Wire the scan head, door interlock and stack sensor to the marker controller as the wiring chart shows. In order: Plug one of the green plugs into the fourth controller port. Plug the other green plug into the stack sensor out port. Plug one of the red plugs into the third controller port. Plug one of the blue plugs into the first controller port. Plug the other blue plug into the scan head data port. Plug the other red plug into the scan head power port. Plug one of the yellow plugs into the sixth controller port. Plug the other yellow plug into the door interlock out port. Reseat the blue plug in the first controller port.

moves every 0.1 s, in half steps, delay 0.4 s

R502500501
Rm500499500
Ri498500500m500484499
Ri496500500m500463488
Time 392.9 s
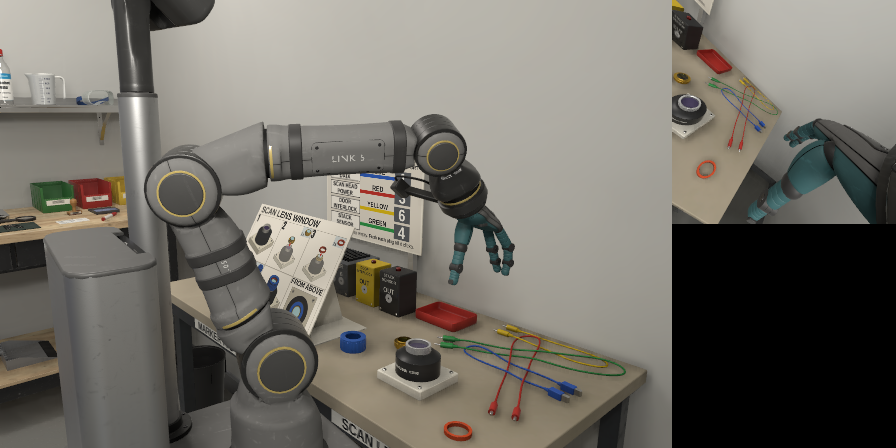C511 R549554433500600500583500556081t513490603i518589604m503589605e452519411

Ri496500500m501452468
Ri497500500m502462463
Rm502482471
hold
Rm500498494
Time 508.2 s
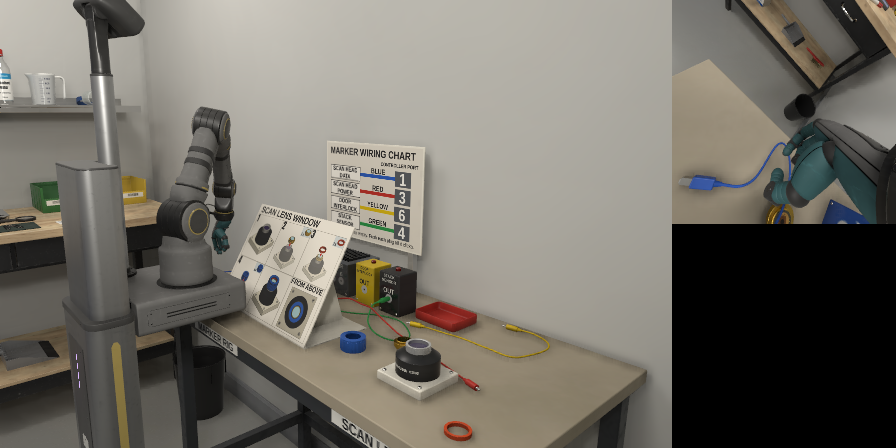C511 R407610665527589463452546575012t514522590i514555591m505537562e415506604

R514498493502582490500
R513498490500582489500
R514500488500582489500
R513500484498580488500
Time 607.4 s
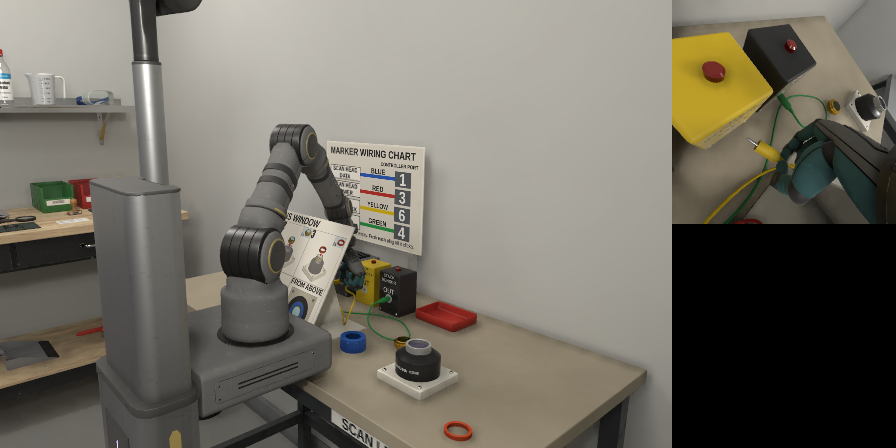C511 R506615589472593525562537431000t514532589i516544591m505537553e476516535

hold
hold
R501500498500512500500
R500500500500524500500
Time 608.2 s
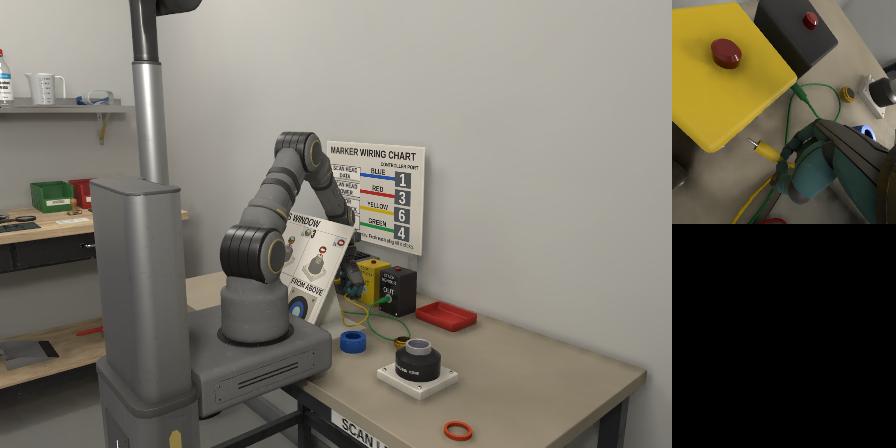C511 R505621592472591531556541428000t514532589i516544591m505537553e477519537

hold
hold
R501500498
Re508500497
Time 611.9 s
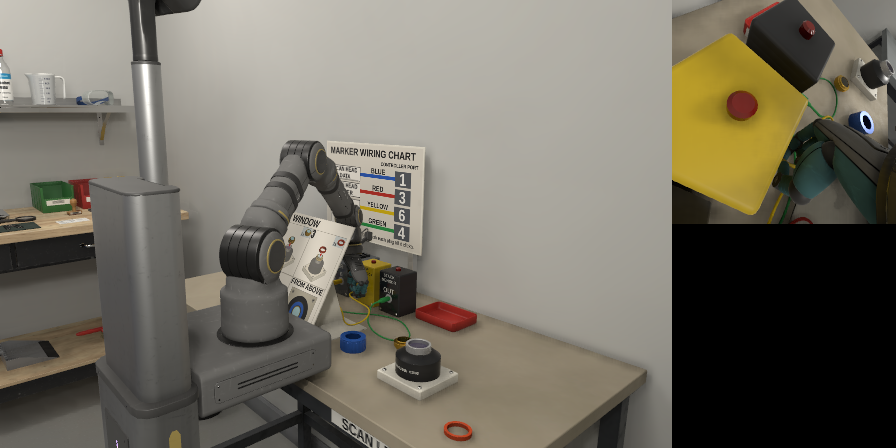C511 R510621596479591535541541419000t512533589i516544592m505537553e480523540

Rt505519488i505481485m500501500
Rt505516490i504484487m500500501
Rt503507496i502494494m500499504
Rt502497501i500505499
Rt501493502i498508500m500499507
Rt500492502i494508500m500500506
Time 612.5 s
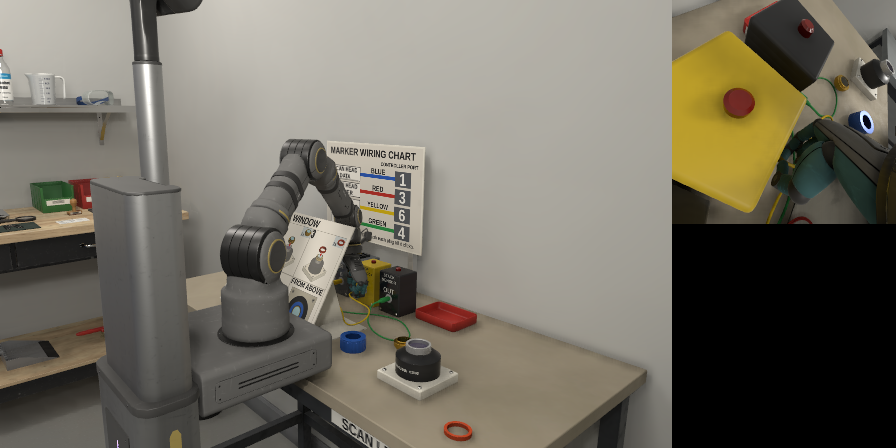C511 R510621596478591535541541419000t513533589i516544592m505538553e480523540

Ri496506500m500500505
Rt500498500i499502500
hold
R504486495i500499500
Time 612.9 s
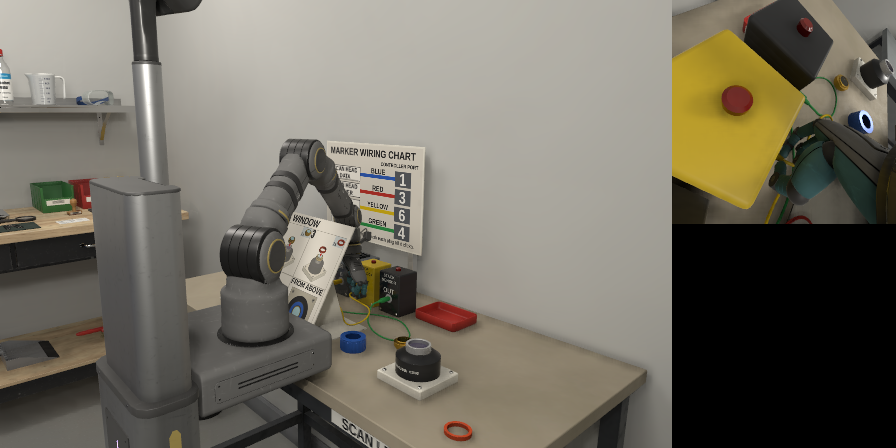C511 R509621596478591535541541419002t515529590i516550591m505536559e480523540

R507466490i500501500
R504440486498500499500t500498500i500502500
R497420486497498497500
R485416485496494494500
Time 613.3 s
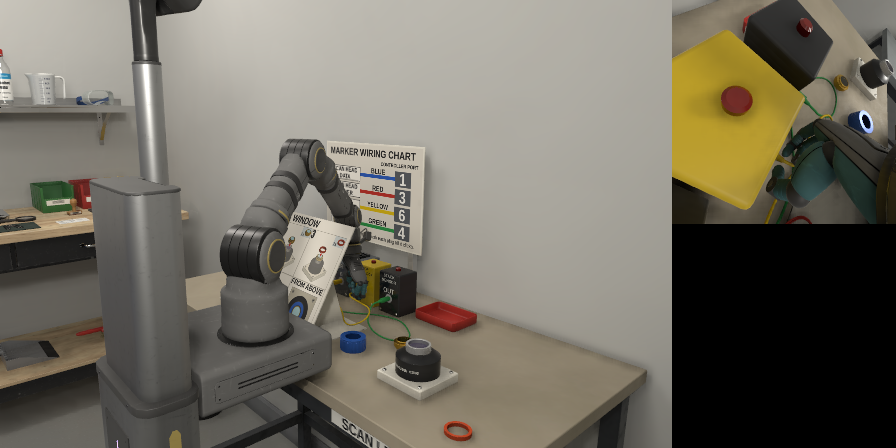C511 R509620596478591535542541419007t514526591i515554592m505536562e480523540

R471424485494488489500
R471446485492488488500
R480468491
hold
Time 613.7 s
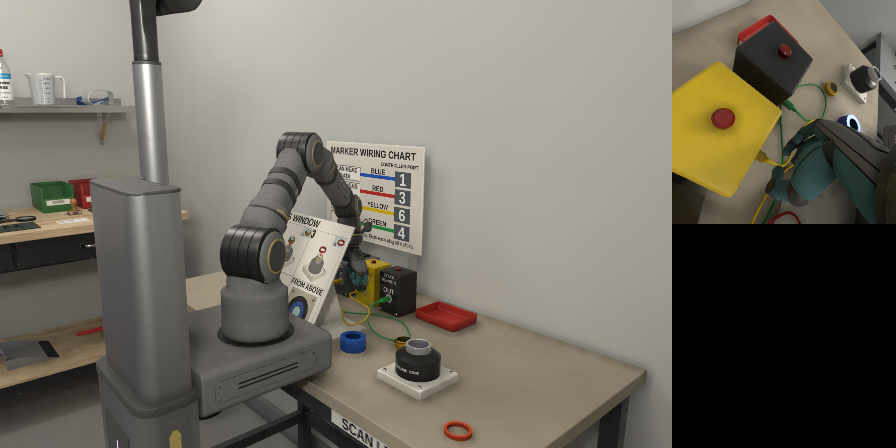C511 R510612594479591535542540419009t514524591i515555592m505536562e478519537

R499494497498498499500
R501498498
hold
hold
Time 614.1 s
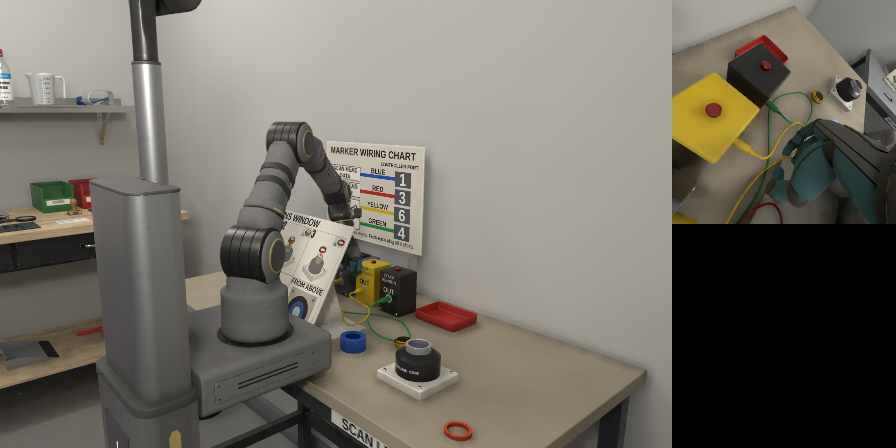C511 R506604592482593531549536420010t514524591i515555592m505536562e474513533

B500503500
B501512500
B503525500
B505538500
B506549500
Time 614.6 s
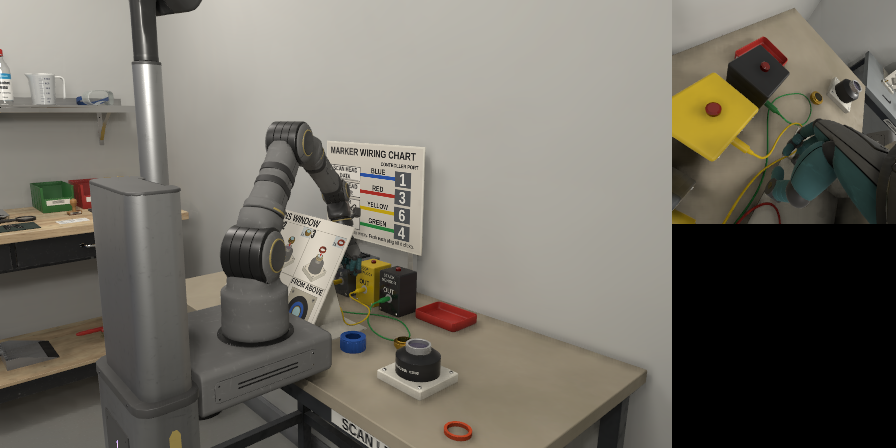C511 R505603592483594530549535420010t514524591i515555592m505536562e473513533

B506557500
B507563500
B507567501
B508568501
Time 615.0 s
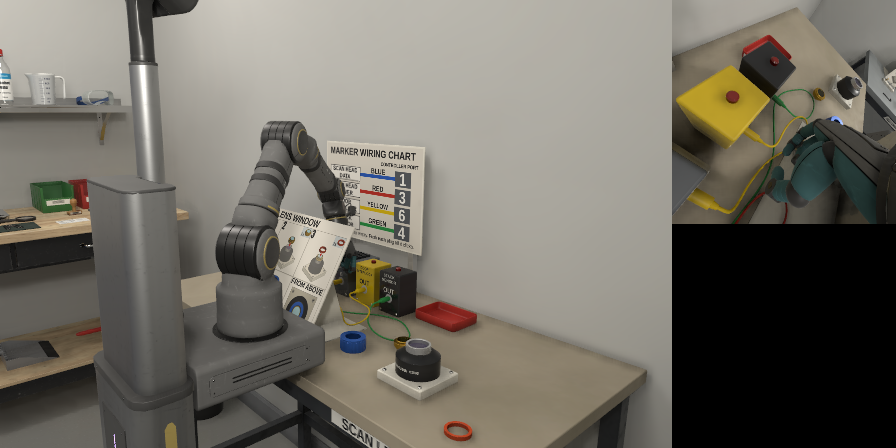C511 R501603599482594530549535420010t514524591i515555592m505536562e468513540

B507566500
B507561500
B506554500
B505545500
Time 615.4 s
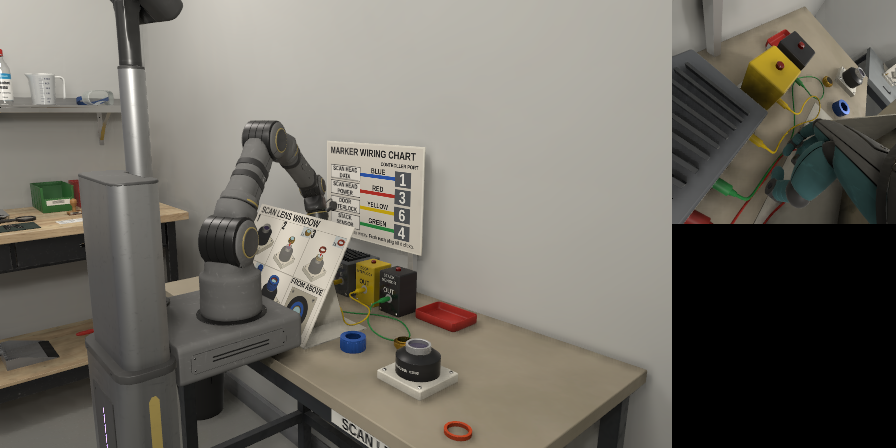C511 R487603621483594530549535420010t514524591i515555592m505536562e455513561

B504533500
B503520500
hold
hold
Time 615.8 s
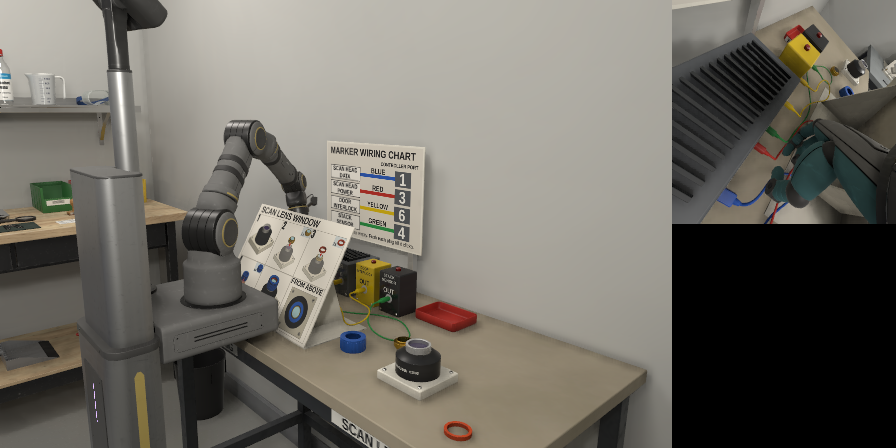C511 R472603642483594530550534420010t514524591i515555592m505536562e441513583

hold
hold
hold
hold
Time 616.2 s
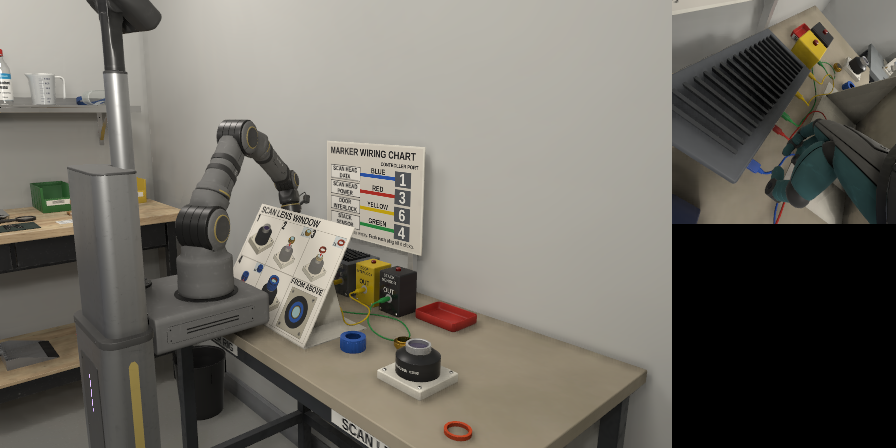C511 R468603650483594530549535420010t514524591i515555592m505536562e435513591

hold
R493510497495492496500
R483522493493484491500
R479540493490480489500
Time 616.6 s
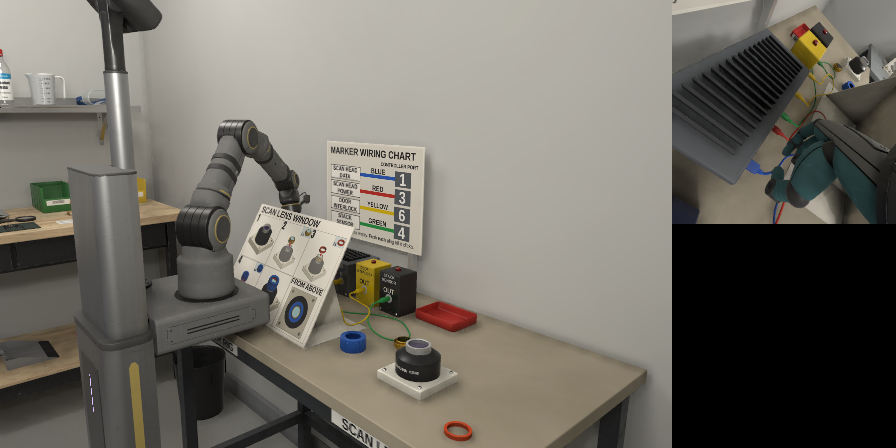C511 R468603650483594530549535420010t514524591i515555592m505536562e436513591

R483550495491480490500
R489550500492486492500
R495542502
R497528501499496497500
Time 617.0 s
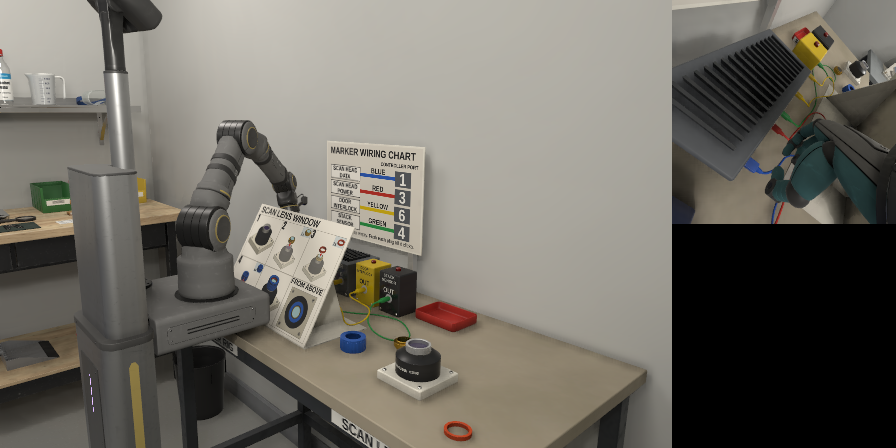C511 R466605649484595527554531422010t514524591i515555592m505536562e435513591

R499518502
hold
hold
hold
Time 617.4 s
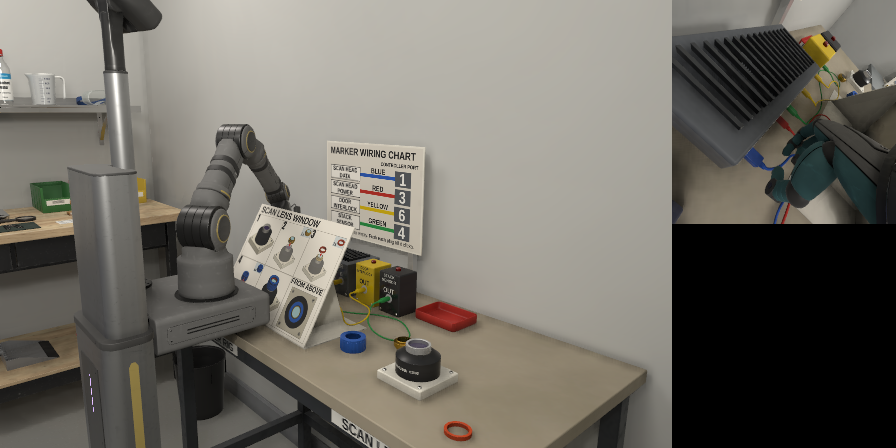C511 R464613649486596522561526425010t514524591i515555592m505536562e433516595

hold
R500516504
R500532509
R500538511
R500534511
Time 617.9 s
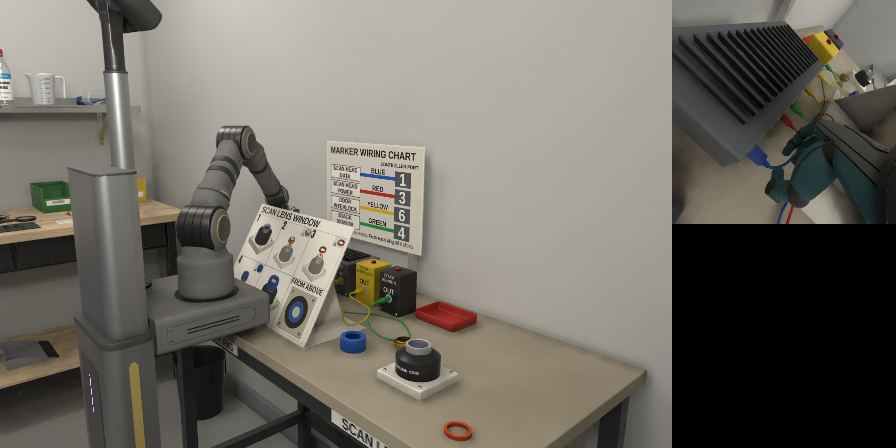C511 R464614650486597522561526425010t514524591i515555592m505536562e433517596

hold
R501510503
hold
hold
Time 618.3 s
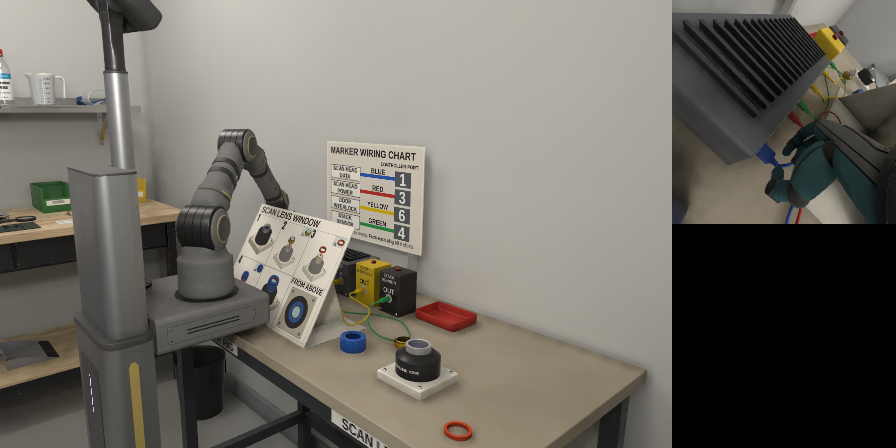C511 R464619651486597522561526425010t514524591i515555592m505536562e434519598

Rt500503500i500497500
Rt500505500i500495500
hold
Ri500495500
Ri500495500
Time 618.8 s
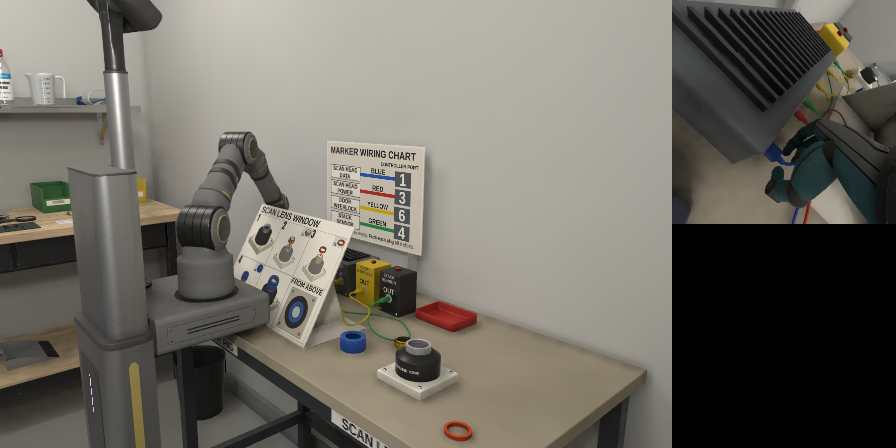C511 R464621652486596522561526425010t514524591i515555592m505536562e434521599

Ri500495500
Rt500502500i501495500
Rt500503500i500499500
Rt500504500
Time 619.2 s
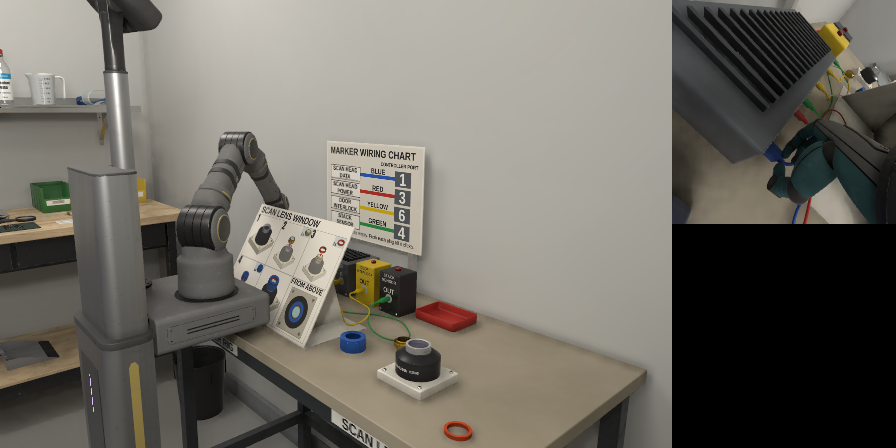C511 R464621652486596522561526425003t514528591i515550592m505536562e434521599

Rt501502498i501496497
Rt502510494i503488493m500500498
Rt503515489i504483488m500500497
Rt502517489i504483488
Rt502516490i504484489m500500497
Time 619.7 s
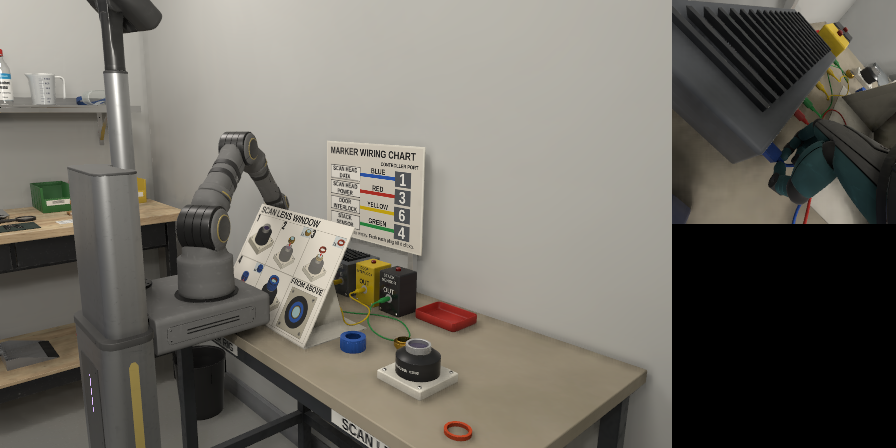C511 R464621652486596522561526425000t514530591i515547592m505536562e434521599

Rm500500497
Rt502517489i504483488
Rt502518488i504482487m500500497
Rt503519487
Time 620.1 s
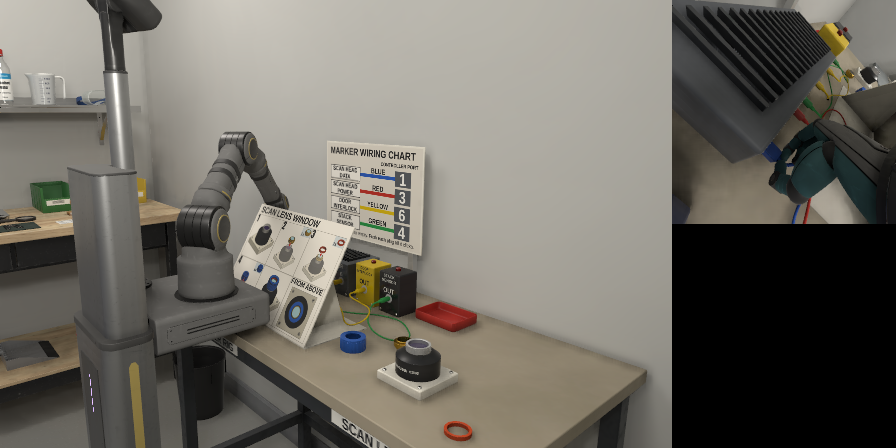C511 R464621652486596522561526425000t515532590i516545591m505536560e434521599

Rt503520487i505481485m500500497
hold
R499500497
R494500493
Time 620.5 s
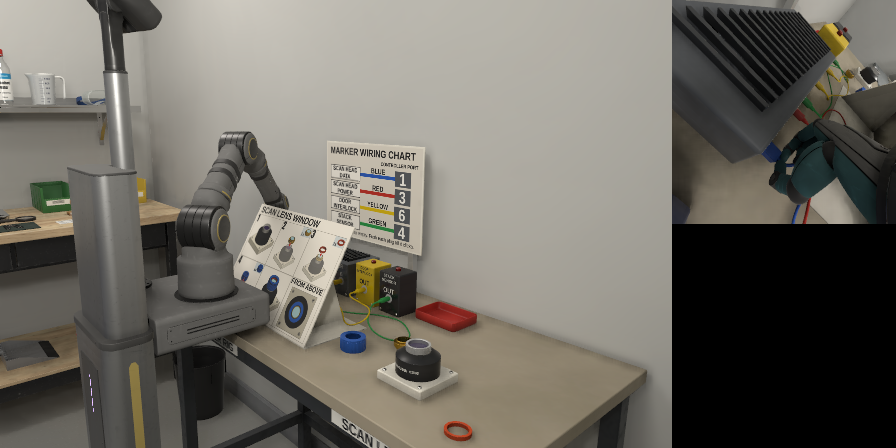C511 R464621651486596522561526425000t515532590i516544591m505536557e434521599

R491500492t503520486m500501499
R488500488
R488500488
hold
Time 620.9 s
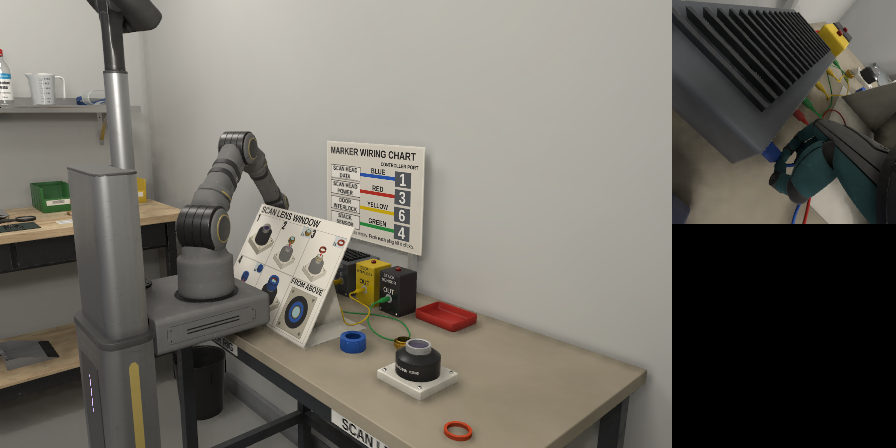C511 R464620651486596522561526425000t515532590i516544592m506536554e434521599

hold
hold
hold
hold
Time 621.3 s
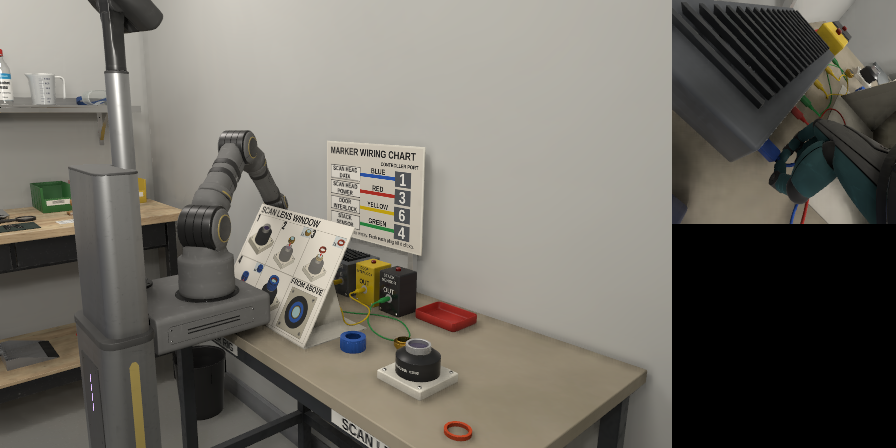C511 R463621651486596523561526425000t515532590i516544592m506537553e433520599

R496500494
R492498492
R491498492
R491498492
hold
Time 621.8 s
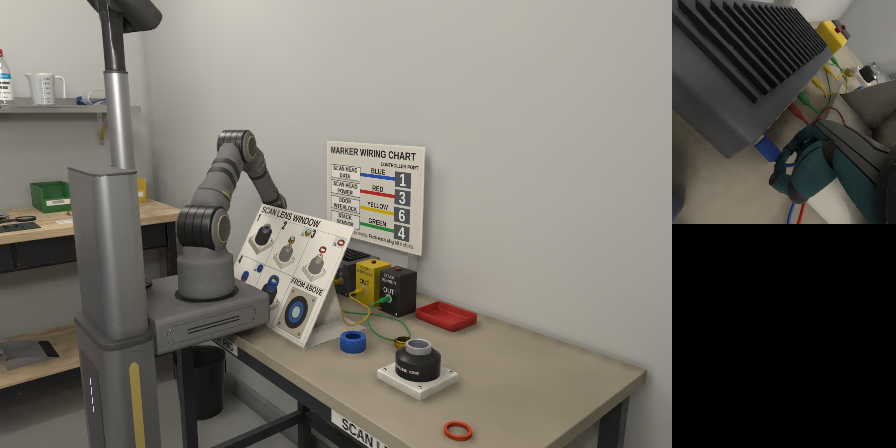C511 R462621650486596522561526425000t515532590i516544592m506537553e433520598

hold
hold
hold
R503500499
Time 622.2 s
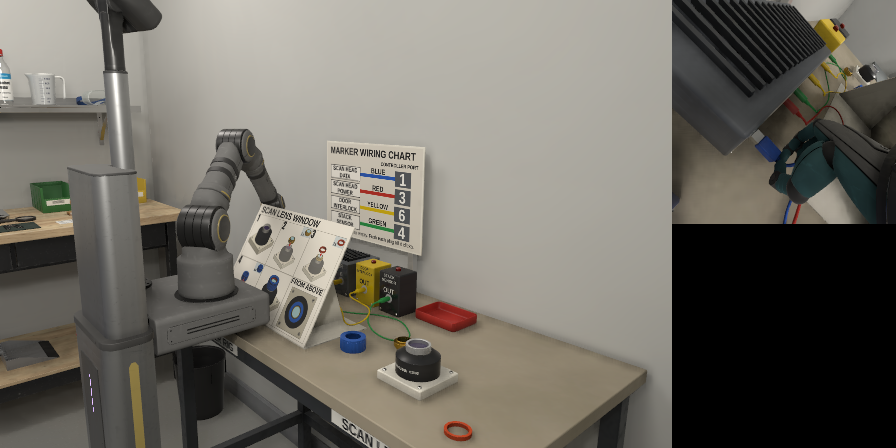C511 R461620649486596522561526425000t515532590i516544592m506537553e432519598

hold
R506500501
R509500504
R511500505
R512498507
R512498507
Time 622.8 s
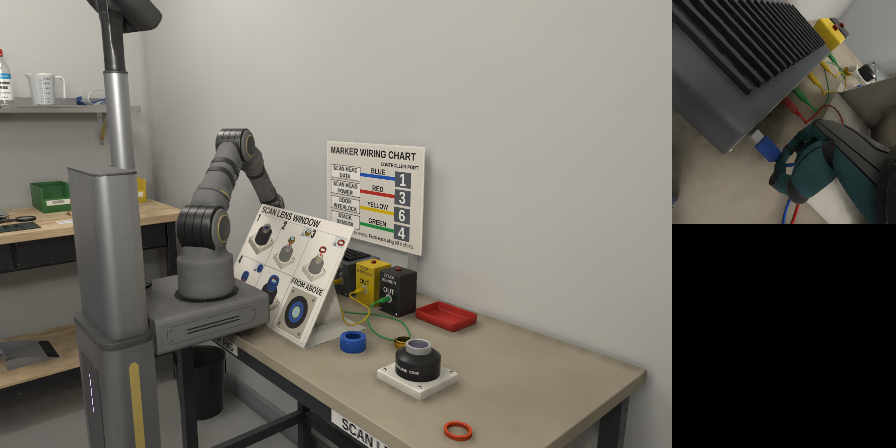C511 R461621649486596522561526425000t515532590i516544592m506537553e432519598

hold
hold
hold
hold
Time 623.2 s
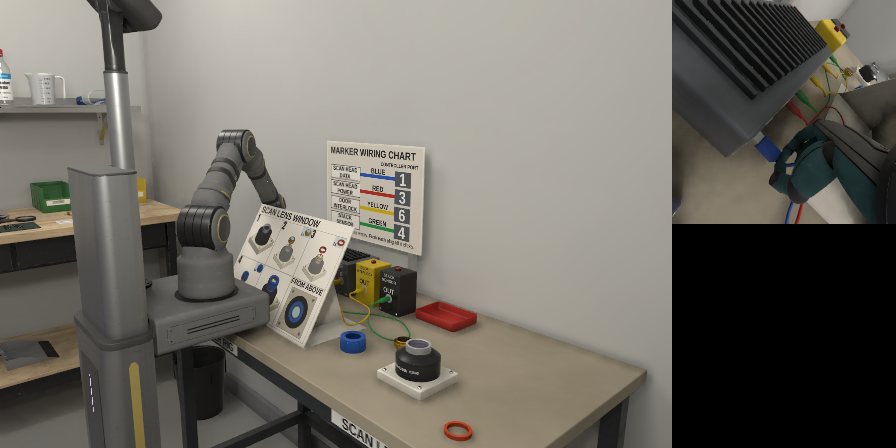C511 R462621650486597522561526425000t515532590i516544592m506537553e433520598

hold
R507498503
R510498507
R513498510
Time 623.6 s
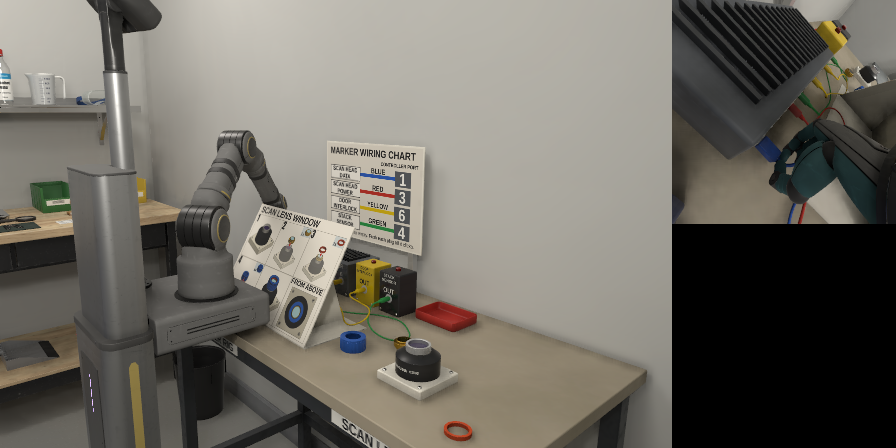C511 R462621650486597522561526425000t515532590i516544592m506537553e433520599

R517498512
R519498512
R522498514
R520498513
R519498512
hold
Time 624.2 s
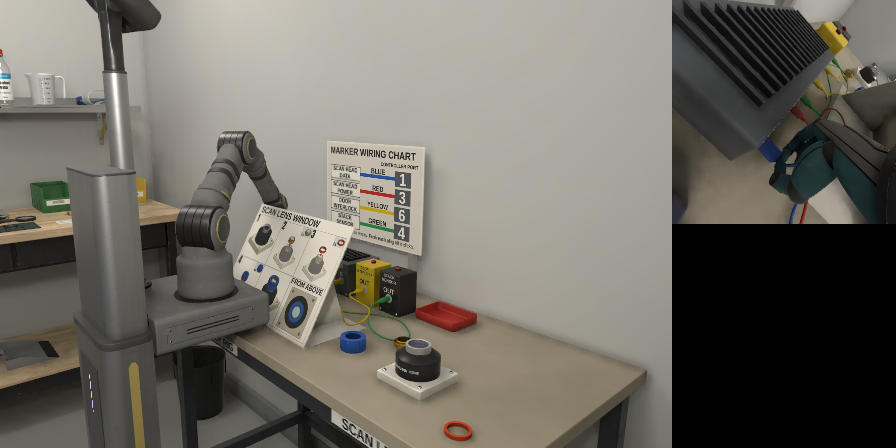C511 R463621651486597522561526425000t515532590i516544592m506537553e434521599

hold
R509500508
R505500504
R501500503
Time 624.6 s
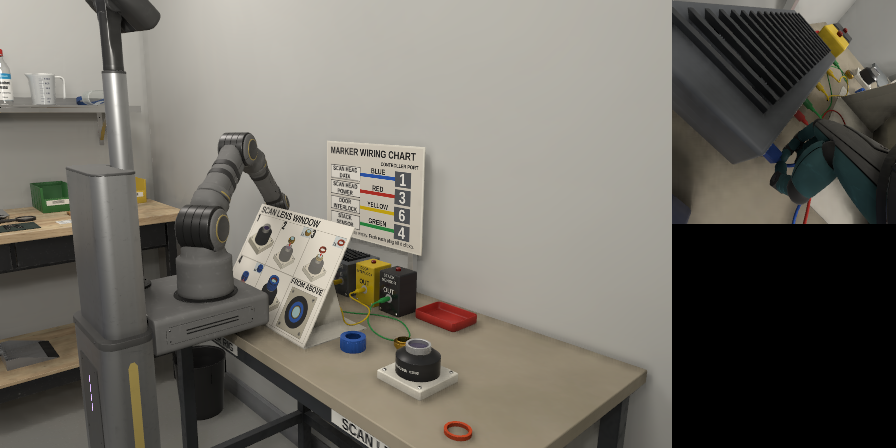C511 R464620652486597522561526425000t514532590i516544592m506537553e434522600

R498500499
R497500497
hold
hold
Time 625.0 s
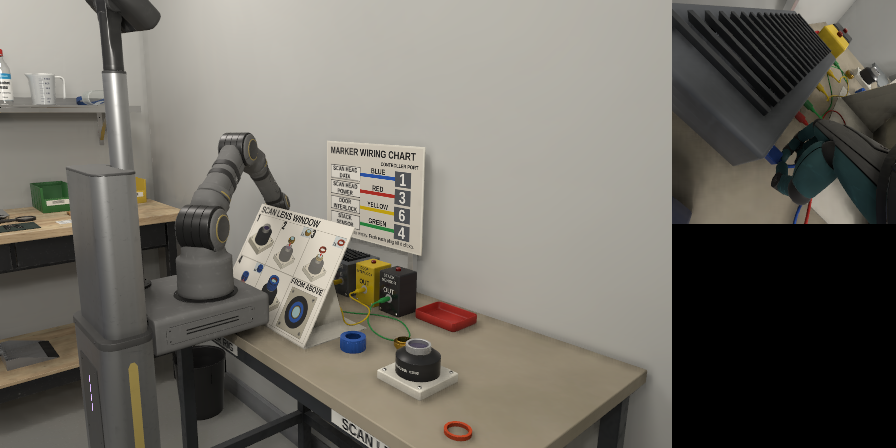C511 R465620652486597522561526425000t513532590i516544592m506537553e434522600

R498500499
hold
hold
Rt504518488i504482486m500500501
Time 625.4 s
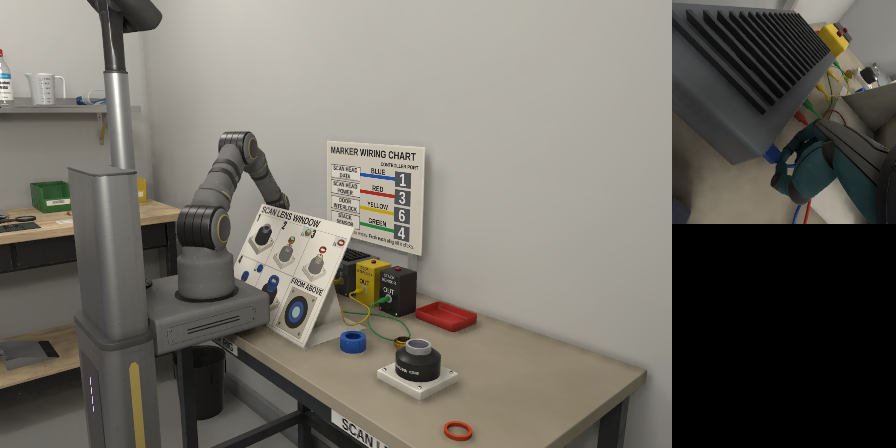C511 R464620652486596522561526425000t513532590i516544592m506537553e434521599

Rt503510494i502492493m500501503
Rt502498499i500504498m500499508
Rt501494500i499509499m500500507
Rt501493501i499509500m500499506
Rt500494501i498508501
Rt500498501i499502501m500500502
hold
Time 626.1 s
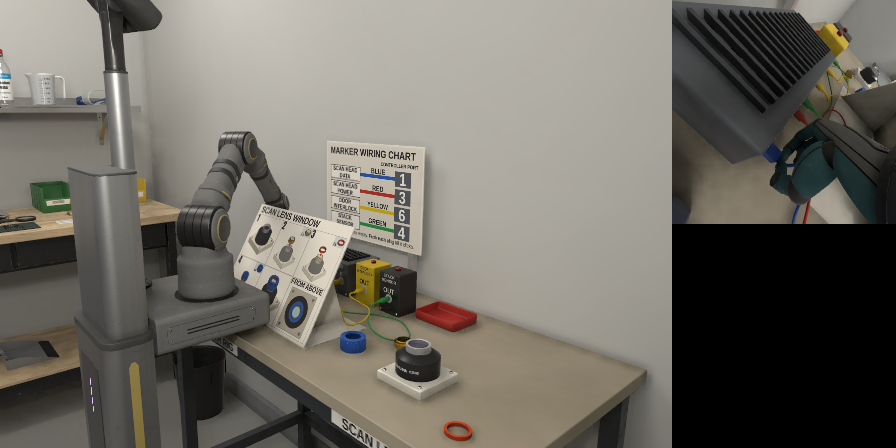C511 R464620652486596522561526425000t514531590i516546591m506537558e434521599

R503486497t500501500
R505460493i500499500
R506424492t500494501i500505500
R504386491t499492501i499507500
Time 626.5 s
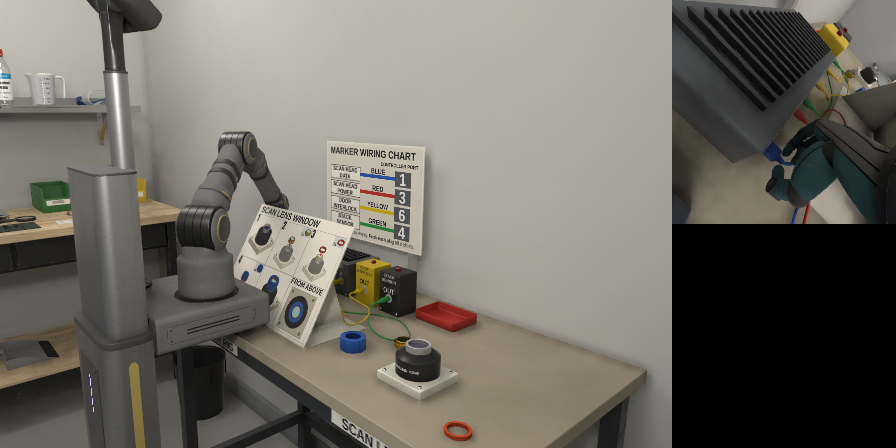C511 R464620652486596522561526425008t515525591i515554592m506537562e434521599

R501358494
R497342497t499496499
R496344498
R494358499
